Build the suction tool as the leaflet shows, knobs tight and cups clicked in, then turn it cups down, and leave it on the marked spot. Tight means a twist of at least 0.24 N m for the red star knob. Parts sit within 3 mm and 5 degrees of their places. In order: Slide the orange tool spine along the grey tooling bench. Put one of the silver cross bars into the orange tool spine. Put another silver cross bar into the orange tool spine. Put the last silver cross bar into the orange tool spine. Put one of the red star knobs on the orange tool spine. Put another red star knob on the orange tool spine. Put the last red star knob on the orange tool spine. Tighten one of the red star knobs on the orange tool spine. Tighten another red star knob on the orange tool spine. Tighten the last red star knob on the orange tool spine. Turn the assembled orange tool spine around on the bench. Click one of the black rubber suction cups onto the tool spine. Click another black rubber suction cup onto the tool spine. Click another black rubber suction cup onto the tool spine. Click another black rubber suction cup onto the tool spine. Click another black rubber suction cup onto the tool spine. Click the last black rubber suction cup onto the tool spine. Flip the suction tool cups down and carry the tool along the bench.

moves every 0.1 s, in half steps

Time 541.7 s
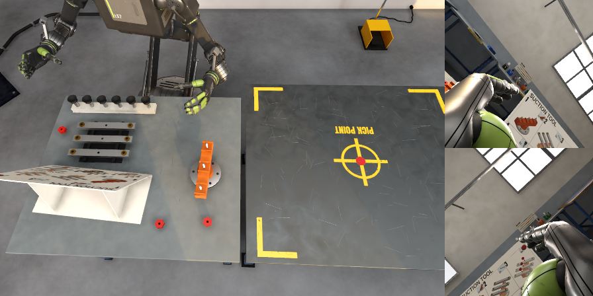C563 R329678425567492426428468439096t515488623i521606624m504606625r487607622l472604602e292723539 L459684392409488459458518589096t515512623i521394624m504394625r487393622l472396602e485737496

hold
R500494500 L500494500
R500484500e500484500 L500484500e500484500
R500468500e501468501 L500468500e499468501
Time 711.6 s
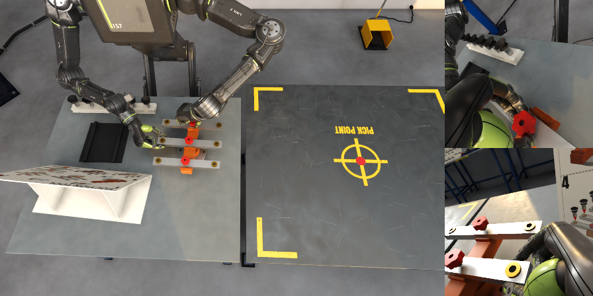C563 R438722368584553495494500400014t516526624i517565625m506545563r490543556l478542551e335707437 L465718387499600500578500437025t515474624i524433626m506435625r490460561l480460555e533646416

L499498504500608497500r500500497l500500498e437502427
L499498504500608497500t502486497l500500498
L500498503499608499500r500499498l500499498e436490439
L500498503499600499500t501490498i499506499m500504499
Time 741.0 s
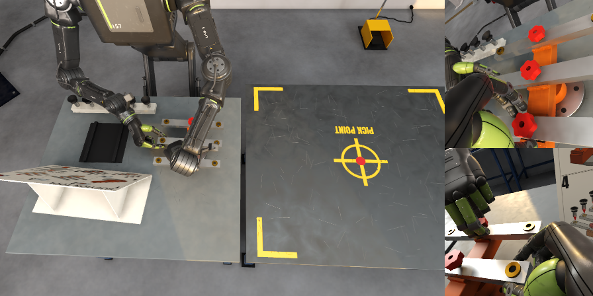C563 R438722368585553495494500400014t516526624i517565625m506545563r490543556l478542551e335707437 L461718345500600500552500415043t516483625i525425626m506426625r490458557l478459551e492653389

L504496501501400501500t499505500i499493500r500502504l500502504e594506542
L503496503501396501500r501503504l501502506
L501496501500396500500t500499500r500501505
L500496500500396500500l501500504e588492562
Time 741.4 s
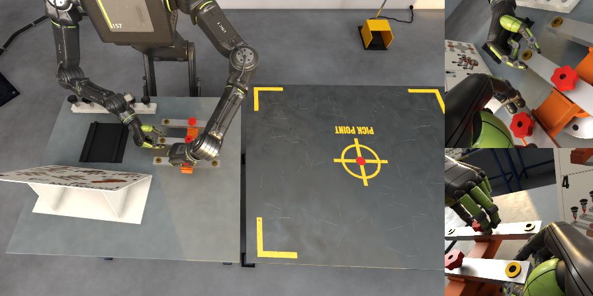C563 R438722368585553495494500400014t516526624i517565625m506545563r490543556l478542551e335707437 L461718345501600500597499475050t515486624i523421626m506422626r490460563l479461558e513654399

L500496500499396501500r500499503l500500502
L499496501499398501500r500500502e564472552
L497498503499412501500r500500501
L499496501499428501500
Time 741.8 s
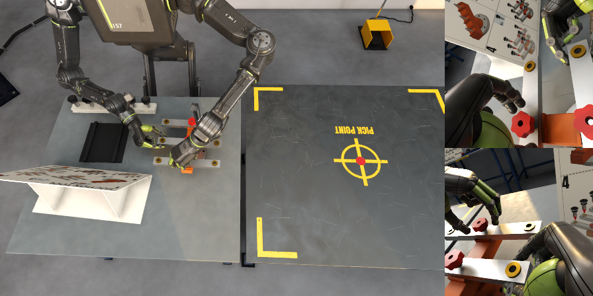C563 R438722368585553495494500400014t516526624i517565625m506545563r490543556l478542551e335707437 L461718345501600500590499543049t515486625i523421626m506422626r490460566l478461559e526648409

L499498501499436501500e517472514
L497498503499440501500e513484513
L496496504500440503500e509508511
L499498504501440501500e506536514
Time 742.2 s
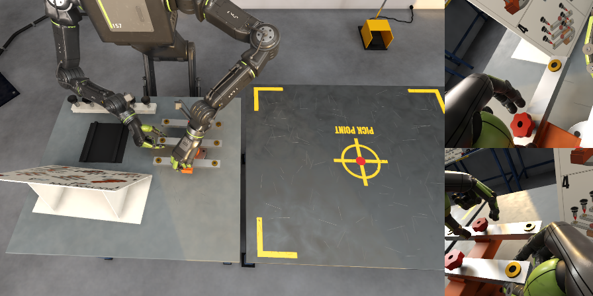C563 R438722368585553495494500400014t516526624i517565625m506545563r490543556l478542551e335707437 L461718345500600500566500575049t515486625i523421626m506422626r490460566l478461559e530646413

L499500504500436500500t500499500m500501500e500550511
L500498500499420499500t500493499i500503499m500504499r500500499e487556501
L499498499500408500500t500495500i500505500m500505500r500500501
L497498500499400501500t499495500i500505500m500505500r500500501
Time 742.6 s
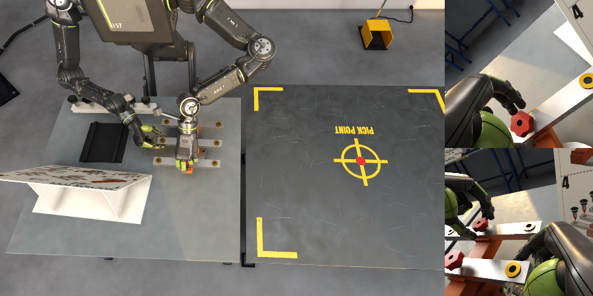C563 R438722368585553495494500400014t516526624i517565625m506545563r490543556l478542551e335707437 L461718345499600501505499600041t516481624i523424625m506426625r490460566l478461559e527657413

L496498501499404499500t499497500i500504500m500505500
L497496503499432499500t500496500i500505500m500505500
L499498501501466499500t500496500m500505500
L500498503501490499500t500496500i500504500m500505500
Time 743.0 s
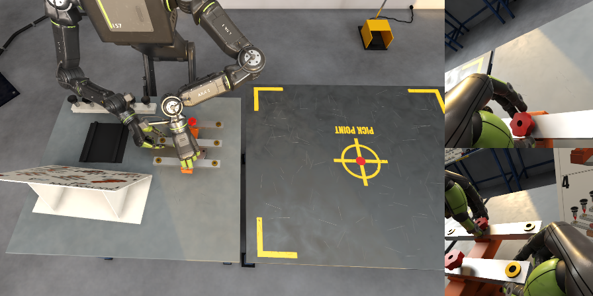C563 R438722368585553495494500400014t516526624i517565625m506545563r490543556l478542551e335707437 L461718345500600500464500593031t515476624i523430625m506432625r490460567l478461559e519662407

L499498501501510499500t500496500i500505500m500505500
L499498501501550499500t500496500m500501500e531480520
L499498501500584500500t500501500i500502500
L500498503499596499500t500492498i500502499m500504498r500500499
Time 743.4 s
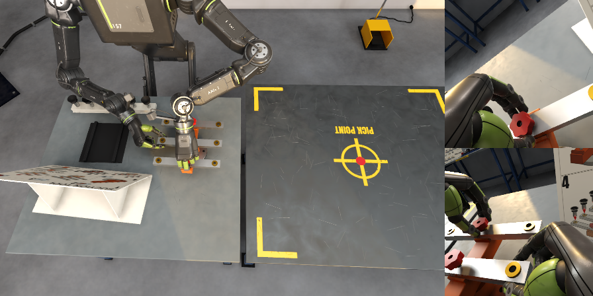C563 R438722368585553495494500400014t516526624i517565625m506545563r490543556l478542551e335707437 L461718345500600501506499600029t515476625i524432626m506433626r490460567l478461559e525659411

L500498503499594499500t500485496i499506498m500509497r500500497l501500497e535458527
L497498503500584500500t501479494i499509497m499511496
L496496501500574503500t501481495r500500497
L497496503499568501500i499509498r500500497l501499497
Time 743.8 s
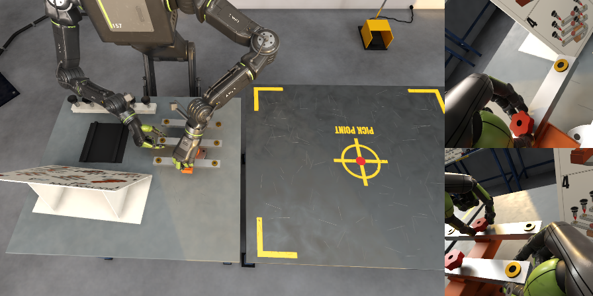C563 R438722368585553495494500400014t516526624i517565625m506545563r490543556l478542551e335707437 L461718345500600501562499579025t515474624i524433625m505434625r490460563l479461557e530652414

L499496501499564501500r500500497
L499496501500564500500t501484496i499507499m501509497r500500497
L497496500500566500500t500487497i499506499m501507498r500500497l500500498
L496496501500570500500l500500498e473506470
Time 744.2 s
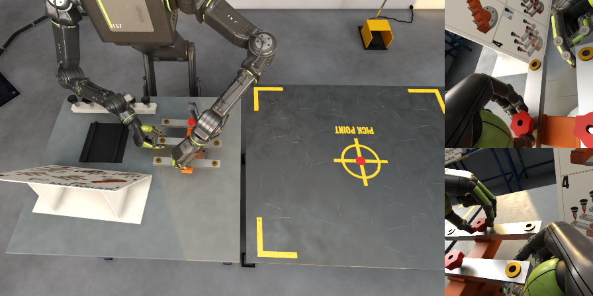C563 R438722368585553495494500400014t516526624i517565625m506545563r490543556l478542551e335707437 L461718345500600501591500541026t516474624i524433625m506434625r490460559l479460553e528652412

L497496503500580500500t500486496i499507498m500508497r500499497l500500498
L497496503499588499500t500487496i499506498l500499498
L496498504497596500500t500486496i499507498
L496498504500602500500t500487497i499506499r500499499e416506437
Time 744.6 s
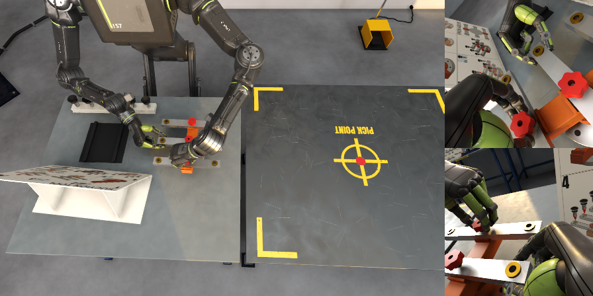C563 R438722368585553495494500400014t516526624i517565625m506545563r490543556l478542551e335707437 L461718345499600500597500474026t515474624i524433625m506434625r490459557l479459551e517655403

L496498504501604499500t500485496l500499499
L496498504499606499500t500483495i499506498r499499499
L497498506499606499500t501481495i499507498m500509497r499499499l500499500
L497498506500598497500t500484496i499506498m500507497e401484458
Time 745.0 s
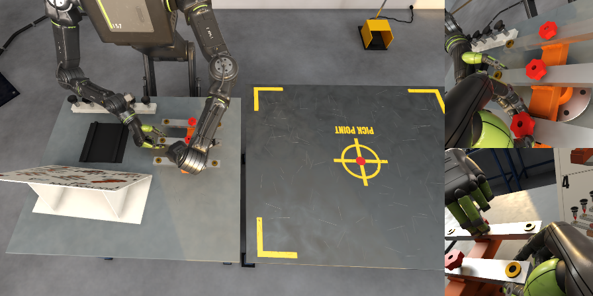C563 R438722368585553495494500400014t516526624i517565625m506545563r490543556l478542551e335707437 L461718345498600500550501414025t515475624i523434625m507435625r490458556l478458551e497655391

L497498506500566497500t500495499i500502500m500502499r501500500
L497496503500528497500t500501500i500498500m500498500l500501500
L499498504500506497500t499503500i500496500m500496500
L500498503499488499500t499504500i500494500m500494500
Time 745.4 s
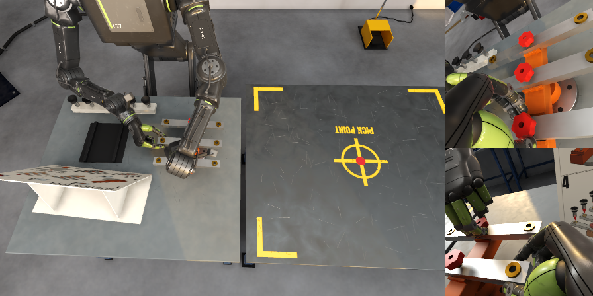C563 R438722368585553495494500400014t516526624i517565625m506545563r490543556l478542551e335707437 L461718345499600501533501406032t516479625i524432625m507433625r491458556l478459551e488653387

L500498503499452499500t499510499i500489500m500488500r499501502l501502502
L501498501499416499500r499501506l501502505
L503500500500400500500t500505500i500494500
L503498500500396500500t500500501e598504552
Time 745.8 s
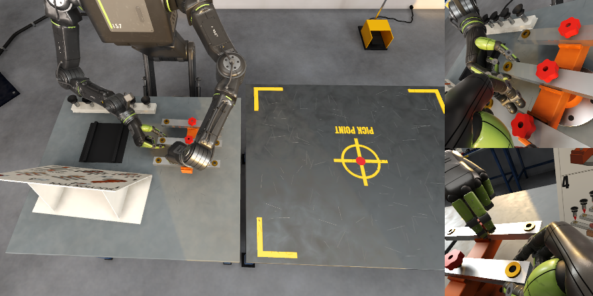C563 R438722368585553495494500400014t516526624i517565625m506545563r490543556l478542551e335707437 L461718345500600500581500441050t515487624i524422625m507422625r490459562l479461555e503655393

L501498501500394500500r500500502l500500502
L501496501499394501500t500499500r500500502
L501498501499396501500r500500502l500500502e579488565
L500496500499400501500r500500502
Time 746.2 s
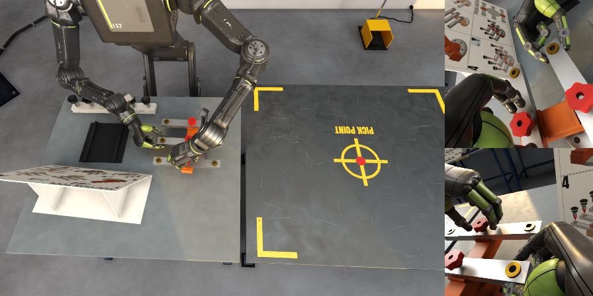C563 R438722368585553495494500400014t516526624i517565625m506545563r490543556l478542551e335707437 L461718345501600500599499515049t515485624i524421625m507421625r490459564l478461558e522654406

L499496501499412501500r500500502l500500502e545470539
L499496501499428501500
L497496503499436501500r500500501
L497498503499438501500
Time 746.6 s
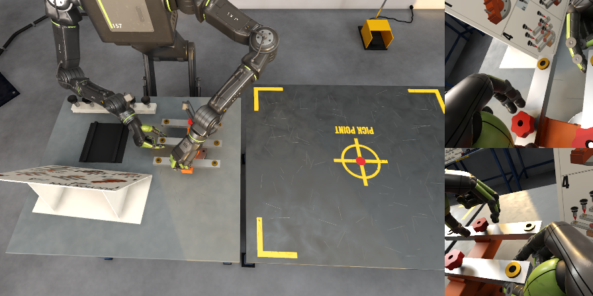C563 R438722368585553495494500400014t516526624i517565625m506545563r490543556l478542551e335707437 L461718345501600500576499564049t515486624i524421625m507421625r490459566l478461559e529648412

L497498503499436501500e507516513
L497498503500436500500e503544514
L499500504500428500500t500497500i500501500m500501500e493560510
L499498501500414500500t500491499i500504500m500504499r500500499l501500499e480560497
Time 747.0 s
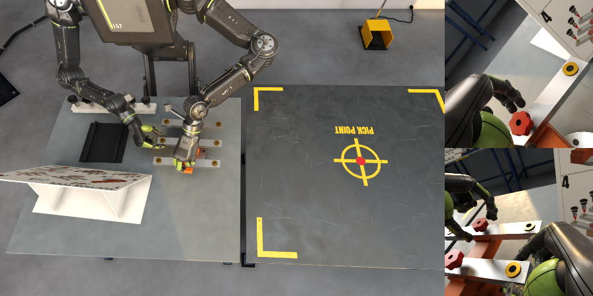C563 R438722368584553495494500400014t516526624i517565625m506545563r490543556l478542551e335707437 L461718346500600501534499594048t515484624i524422625m507422625r490459566l478461559e529656415

L499496499499404501500t500495500i500505500m500505500r500500501l501500501
L497498500500398500500t500496500
L497498503500412500500t500497501i500504501m500504501r500500501l500500501
L497498503499446499500t500497500i500504500m500504500
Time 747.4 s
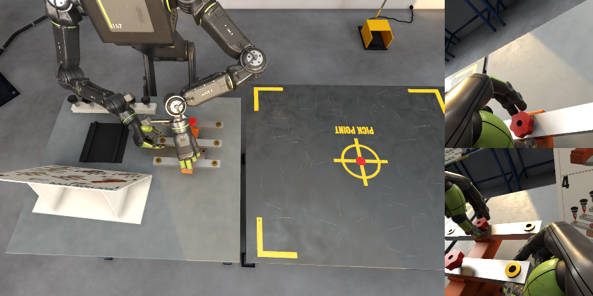C563 R438722368585553495494500400014t516526624i517565625m506545563r490543556l478542551e335707437 L461718345499600499469500595036t515478625i524427626m507428625r490459566l479461560e521665409

L499498501500478497500t500496500i500505500m500505500
L500498503501498499500t500495500i500506500m500505500
L499498501501524499500i500505500m500505500
L499498501501564499500t500501500i500505500m499500500e541472527
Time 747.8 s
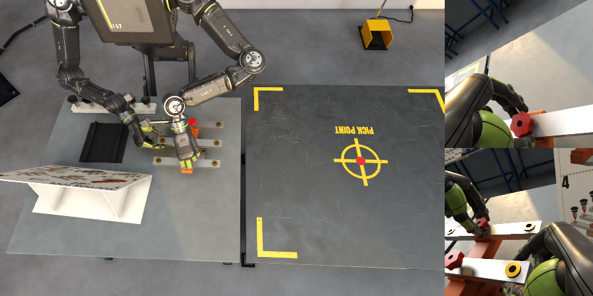C563 R438722368585553495494500400014t516526624i517565625m506545563r490543556l478542551e335707437 L461718345500600500477500597028t516475625i524433626m506432626r490459566l479461560e520666409

L499498501500594500500t500493498i500503499m500502499r500500499l500500499
L500498503500600500500t500485496i499506498m500506498r500500497l501500497
L500498503500594500500t500479494i499509497m500509497e533450518
L499498501499582501500r500500497l501499497e518440501
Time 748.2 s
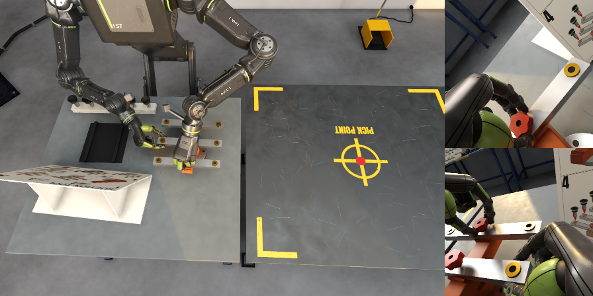C563 R438722368585553495494500400014t516526624i517565625m506545563r490543556l478542551e335707437 L461718346501600501546499589026t516473624i524433625m506433625r490460564l479461557e529657415

L500496500499570501500i499510497m499510496r500500497l501500497e507448493
L500496500499566501500m500510497r500500497
L500496500500564500500r500500497l500500498
L500496500499564499500
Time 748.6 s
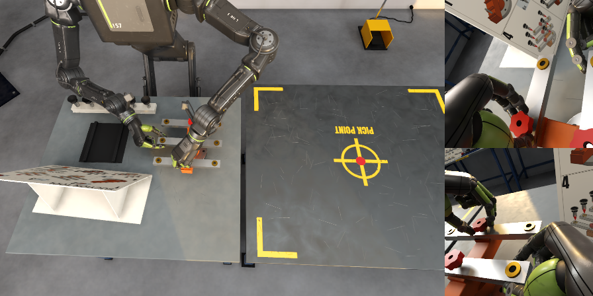C563 R438722368585553495494500400014t516526624i517565625m506545563r490543556l478542551e335707437 L461718346500600501579499561025t516473624i524434625m507433625r490460561l479461554e529650413

L499496499500568500500r500499497l500500498e477504475
L497496500500578500500
Ri505467484 L497496500500588500500r500499497l500499498
L499498501500596500500
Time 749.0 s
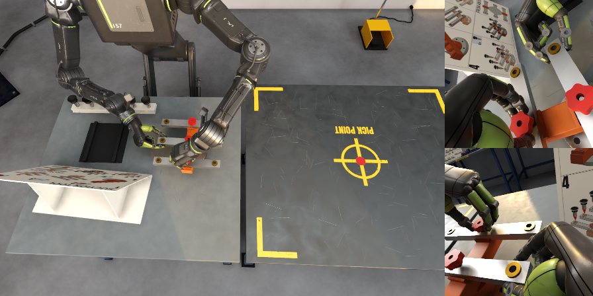C563 R438722368585553495494500400014t516526624i516565625m506545563r490543556l478542551e335707437 L461718345501600500600499508025t516474624i524434625m507433625r490459558l479461552e522653406

L497498503500602500500
L497498503500604500500r499499499l500499499e408502434
L494498503501606499500
L494498503500606497500
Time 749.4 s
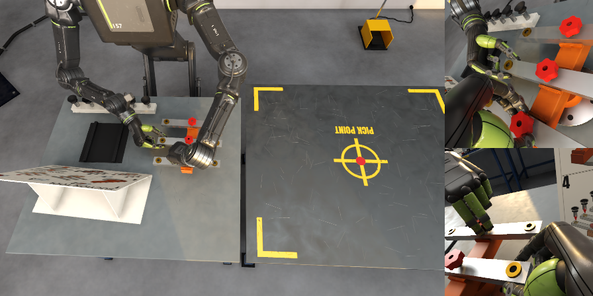C563 R438722368585553495495500400014t516526624i515564625m506545562r490543556l478542551e335707437 L461718345499600499570500429025t517474624i524434625m507433625r490458556l478459551e504654394

L494498506500604497500
L494496506501574499500
L496498504503532497500
L496498504501508499500
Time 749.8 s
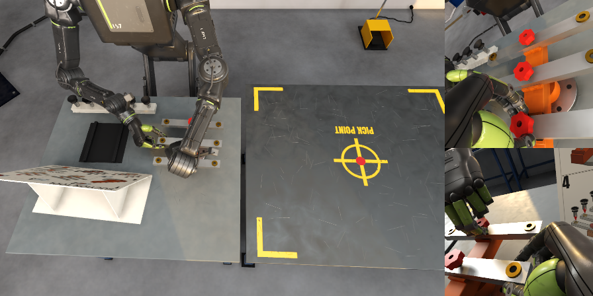C563 R438722368585553496495500400014t516526624i515564625m506545562r490543556l478542551e335707437 L461718345499600500534500406025t517474624i524434625m507434625r490458556l478459551e490654388

hold
Lt499482495i498507498m499507497r500499500l500499500
L496498504501502499500t500492498i499503499m500503499
L496498504501506499500t500501500i500499500m500499500r500501500l500501500
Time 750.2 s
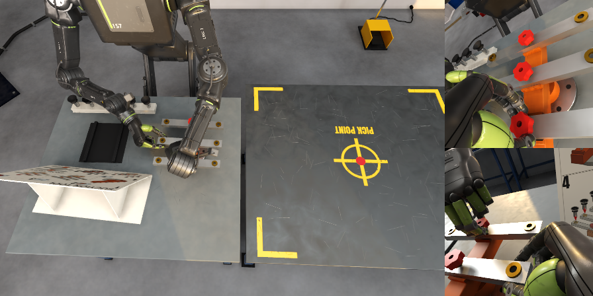C563 R438722368585553495495500400014t516526624i515564625m506545562r490543556l478542551e335707437 L461718345499600500533500406026t517475624i524434625m507433625r490457556l478458551e489654388

Rt503534486 Lt500503500i501498500m500497500r500501500l500501500
L496498504499496499500t500504500i501496500m500495500
L497498503500464500500t499510500i500489500m500489500r500501502l501501502e528498508
L500498503500424500500t498511500r500501506l501501505
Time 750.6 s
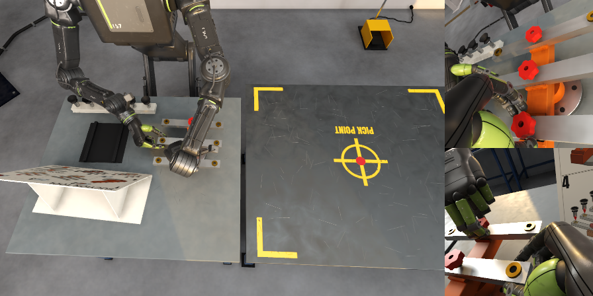C563 R438722368585553495495500400014t516526624i515564625m506545562r490543556l478542551e335707437 L461718345500600500549500413042t517482624i525426625m507425625r490459557l478460552e491653388

L503496503500402500500t498507500r500501505l501501504
L503496503501396501500t499501500i499498500e599506550
L501496501501396501500r500500502l500500502
L499496501499396501500r500500502
